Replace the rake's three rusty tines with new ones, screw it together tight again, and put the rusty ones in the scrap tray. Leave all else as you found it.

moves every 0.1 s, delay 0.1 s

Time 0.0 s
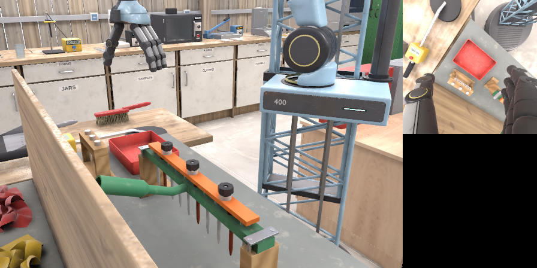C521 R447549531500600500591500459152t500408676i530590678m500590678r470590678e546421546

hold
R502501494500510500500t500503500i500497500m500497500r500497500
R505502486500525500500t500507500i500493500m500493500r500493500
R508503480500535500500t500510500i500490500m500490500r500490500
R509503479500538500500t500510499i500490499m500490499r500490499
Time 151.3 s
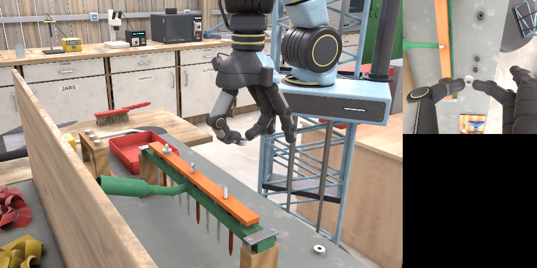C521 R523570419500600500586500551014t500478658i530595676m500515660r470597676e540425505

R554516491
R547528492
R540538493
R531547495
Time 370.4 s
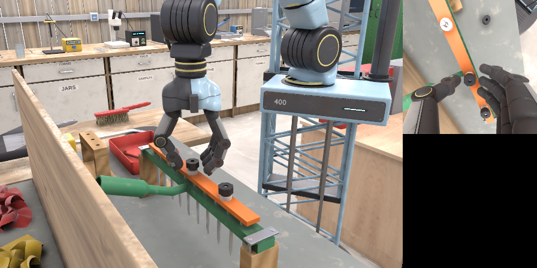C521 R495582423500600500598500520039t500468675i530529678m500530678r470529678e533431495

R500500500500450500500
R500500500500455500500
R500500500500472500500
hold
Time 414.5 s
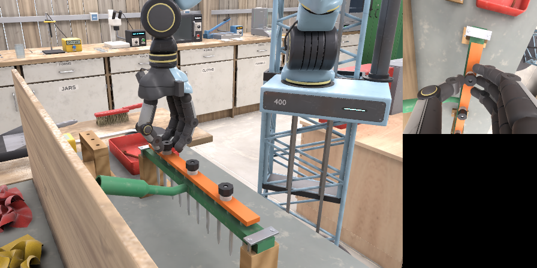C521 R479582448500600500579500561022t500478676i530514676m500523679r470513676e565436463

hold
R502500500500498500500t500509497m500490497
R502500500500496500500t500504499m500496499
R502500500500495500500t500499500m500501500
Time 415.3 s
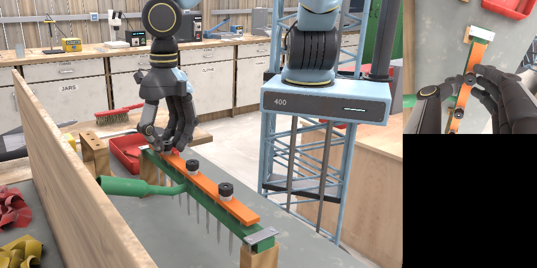C521 R479582448500600500569500573025t500475676i530515676m500524679r470514676e565435464

R500500501500454500500t500494500i500508501m500505500r500508501
R500500500500450500500t500491499i500512501m500506499r500513501
R500500500500449500500t500493499i500510501m500503499r500512501
R500499500500450500500t500497500i500507501
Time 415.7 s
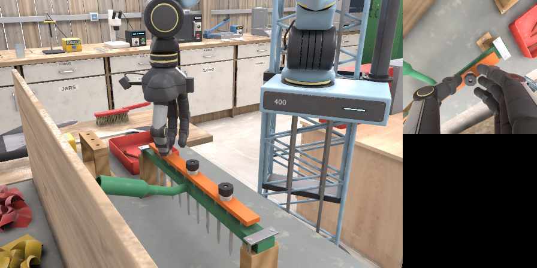C521 R479582448500600500509500600037t500469676i530524677m500529678r470524677e560432471

R500499500500450500500r500504501
R500499500500450500500t500501501
R500500500500451500500
R500500501500452500500t500501500
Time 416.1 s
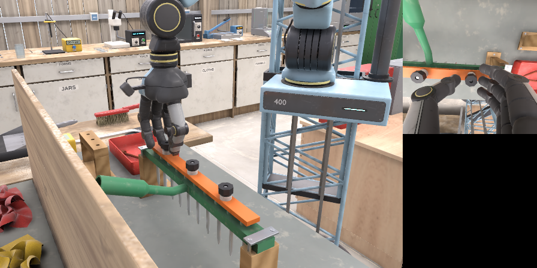C521 R479582448500600500440500580039t500468676i530529678m500530678r470529678e555430479

R500500501500452500500
R500500500500452500500
R500500500500452500500
R500500500500452500500
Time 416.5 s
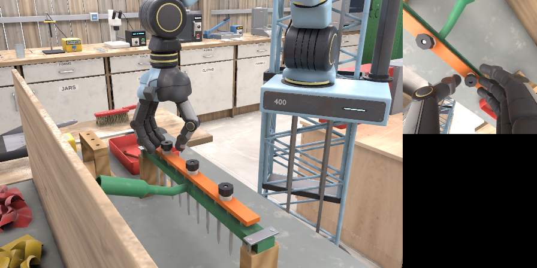C521 R479582448500600500403500523038t500468676i530529678m500530678r470529678e550428485

R500499500500453500500
R500499500500453500500
R500500500500452500500
R500500501500452500500
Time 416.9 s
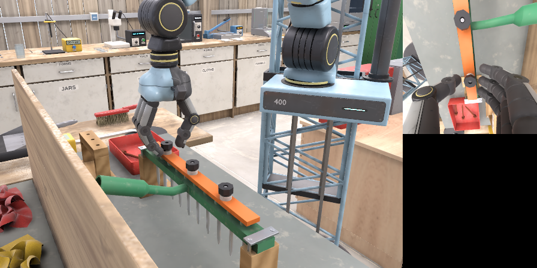C521 R479582448499600500411499455038t500468676i530529678m500530678r470529678e547427490

R500500501500452500500
R500500500500452500500
R500500500500452500500
R499500500500452500500
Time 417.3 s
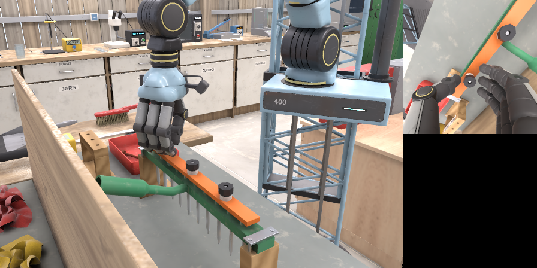C521 R479582448500600500461499408038t500468676i530529678m500530678r470529678e543427495

R500500500500452500500
R500500500501452500500
R500500500501452500500
R500500500500452500500
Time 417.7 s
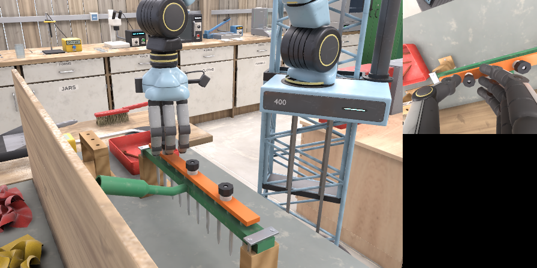C521 R479582448500600500530500405038t500468676i530529678m500530678r470529678e539427499

R500500501500453500500
R500500501500453500500
R500500500500452500500
R500500500500452500500
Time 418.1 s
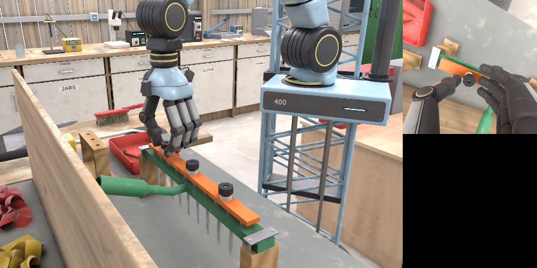C521 R479582449500600500584500446038t500468676i530529678m500530678r470529678e536427503

R500500500500452500500
R500500500501452500500
R500500500501452500500
R500500500500452500500
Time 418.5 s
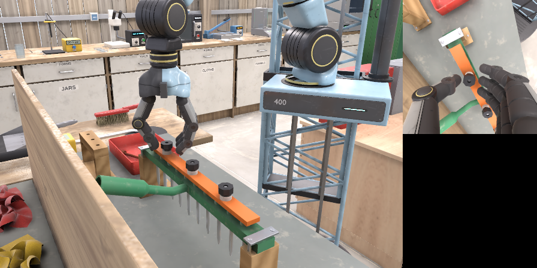C521 R479582449500600501599500514038t500468676i530529678m500530678r470529678e532428508

R500500500500453500500
R500500500500468500500
R500500500500487500500
hold
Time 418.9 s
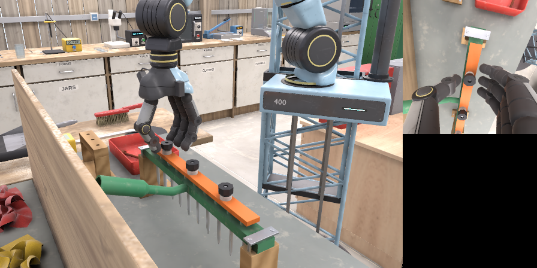C521 R479582448500600500577500564038t500468676i530529678m500530678r470529678e528429512

hold
R500500500500502500500t500501500m500499500r500499500
R500500500500503500500t500505500i500496500m500495500r500495500
R500500500500504500500t500508500i500493500m500492500r500492500
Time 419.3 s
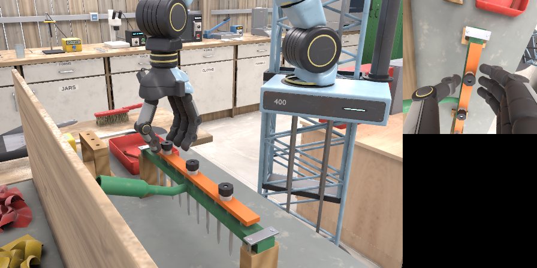C521 R479582448500600500578500563037t500469676i530529678m500529678r470529678e528429512

R500500500500504500500t500510500i500490500m500490500r500489500
R500500500500503500500t500502500i500499500m500499500r500499500
R500500500500505500500t500504498i500500499m500499499r500499499
R500500500500514500500t500508497i500499499m500497498r500498498
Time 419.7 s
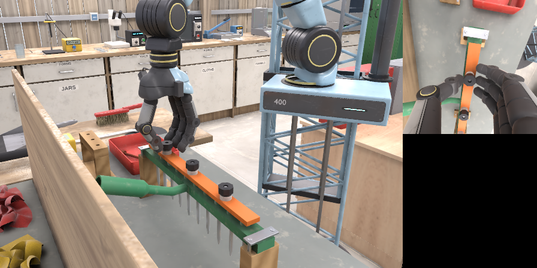C521 R479582448500600500581500559025t500475676i530522678m500523678r470521678e528429512

R500500500500524500500t500511496i500496499m500495498r500496498
R501499500500536500500
R501499500499544500500t500510497i500497500m500493499r500497500
R501499500499547500500
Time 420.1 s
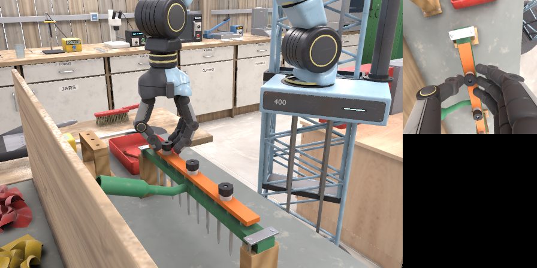C521 R479582448500600500598500522023t500477675i530519677m500523678r470518676e530429510

R501499501500548500500i500498500r500498500
R502500500500549499500t500511497m500492498r500498500
R502500500500549500500i500498500
R502499500500548500500
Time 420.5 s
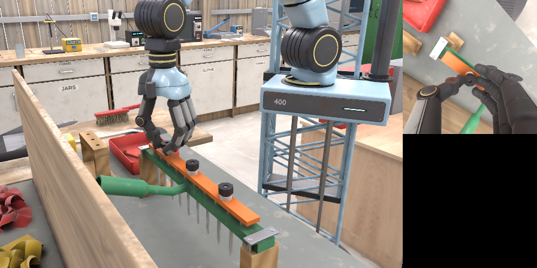C521 R479582449500600500589499454022t500477676i530517677m500522678r470516676e534428505

R502500500500548500500t500511496i500499499
R502500500500548500500
R502500499500548500500
R502500499500548500500
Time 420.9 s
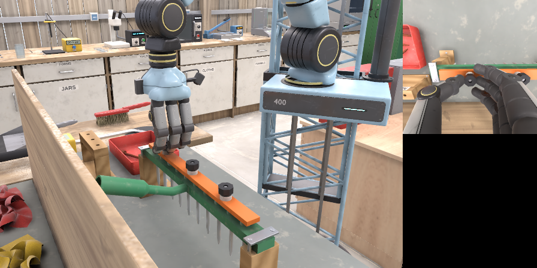C521 R479582449500600500539500408022t500477676i530516676m500523678r470515676e537427501

R502500499500549500500
R502500498500549500500
R502500498500548499500
R502500498500548500500
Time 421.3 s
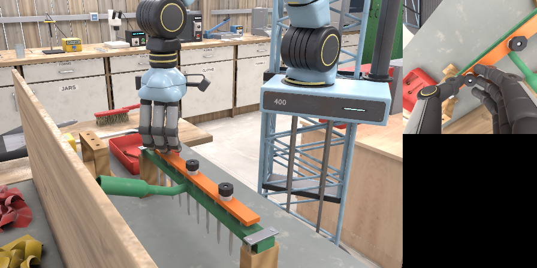C521 R479582449500600500470500405022t500477676i530516676m500523678r470515676e541427496

R502500498500548500500
R502499498500548500500m500491497
R501500498500548500500
R501500498500548500500m500490497r500499500
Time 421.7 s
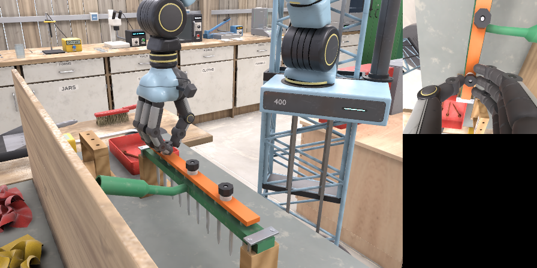C521 R479582449500600500416500446022t500478675i530516676m500523679r470515676e545427492

R501500498499548500500i500499500
R500500498499548500500
R500499498500549500500
R500500498500549500500
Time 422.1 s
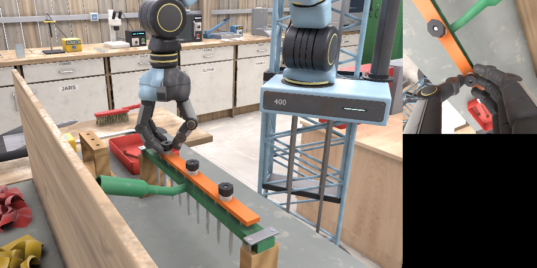C521 R479582449500600500401500513022t500478675i530515676m500523678r470514676e548428487

R500500498500549500500
R500500499500550500500
R500500499500550499500
R500500499500550500500
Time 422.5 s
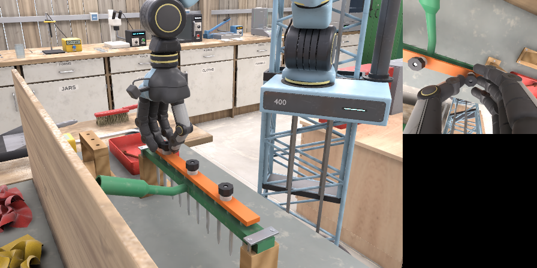C521 R479582449500600500434500575022t500478675i530515676m500524679r470514676e553429481

R500500499500550500500
R500500500500550500500e514507480
R500500500500550500500t500509497m500488496
R501500500500550500500
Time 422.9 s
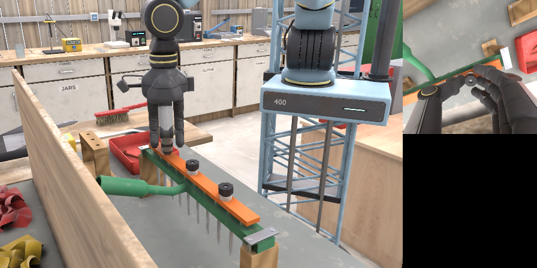C521 R479582448500600500501500600022t500479675i530515676m500524679r470514676e558431474

R501500500500551500500
R501500500500552500500
R502500500500547500500
R502500500500529500500
